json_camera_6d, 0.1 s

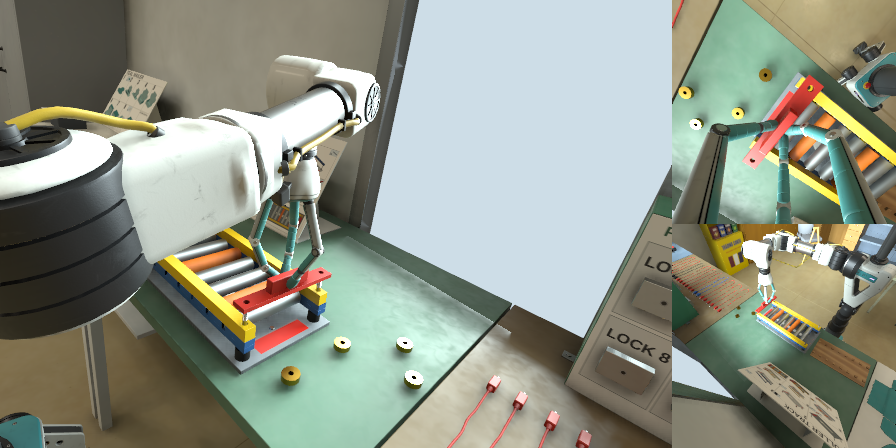R -86 87 614, -14 91 39, -81 -33 48, 7, tips 0 -17 199, 2 4 199, -7 4 198. Base. Camera 453, 16 -91 -38
{"arm": {"position": [-0.086, 0.087, 0.614], "rotation": [-0.570, 0.247, -0.783, -0.809, -0.334, 0.484], "gripper": 0.007, "thumb": [0.000, -0.017, 0.199], "index": [0.002, 0.004, 0.199], "middle": [-0.007, 0.004, 0.198]}, "base": [0.000, 0.000, 0.000]}

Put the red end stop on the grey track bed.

{"arm": {"position": [-0.087, 0.093, 0.617], "rotation": [-0.572, 0.248, -0.782, -0.808, -0.335, 0.485], "gripper": 0.011, "thumb": [0.000, 0.007, 0.190], "index": [-0.011, -0.020, 0.188], "middle": [0.002, -0.006, 0.193]}, "base": [0.000, 0.000, 0.000]}
